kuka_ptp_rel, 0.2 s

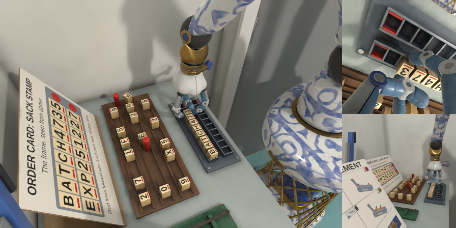R joints -3 31 -45 126 40 36 -157, 365 -211 41, 3 -1 -100, 7 100 -1, 36, tips 0 29 102, 21 12 147, -21 12 147. Torso joints 550. Base. Camera 627 233 568, -29 -62 -73, -91 42 1

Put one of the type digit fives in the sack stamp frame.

PTP_REL {A1 -2.21, A2 -1.84, A3 -2.26, A4 -0.54, A5 -2.89, A6 2.01, A7 2.78}
